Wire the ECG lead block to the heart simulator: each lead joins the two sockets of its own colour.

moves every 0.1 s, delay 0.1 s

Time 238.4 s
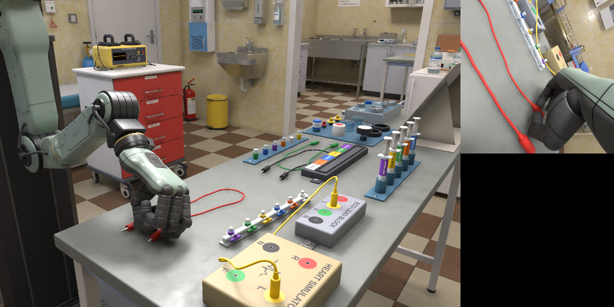C519 R467594399488593464589494454000t522542627i524570629m508552588r487548578e383578475

Ri502490496m500500496r500500496
Ri502489496m500500496r500500497
Rm500500496r500500497
Rm500500496r500501497
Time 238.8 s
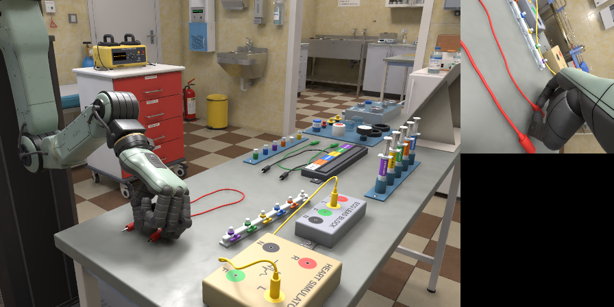C519 R467594399488593464589494454000t522543627i525570629m508552582r487548573e383578475

R498504501
R498501500500497501500t502509496i502490496m500500496r500501497
R498498498500493501500i501491496r500501497
R498498495499488501500i501492496m500501497
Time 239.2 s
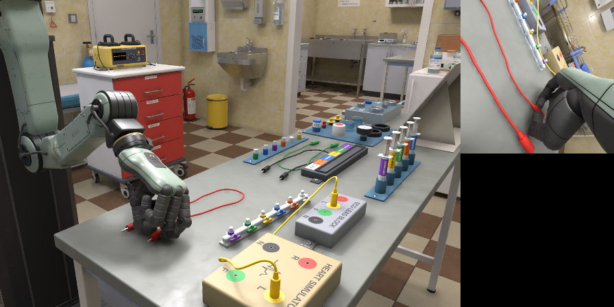C519 R467594398489593464591495459000t522543628i525569630m508552578r487550569e383578475

R498498493498484501500t501508496r500501498
R499498491498481501500t501508497m500502499r500502499
R501498490498478500500i501493497
R501499490499477500500
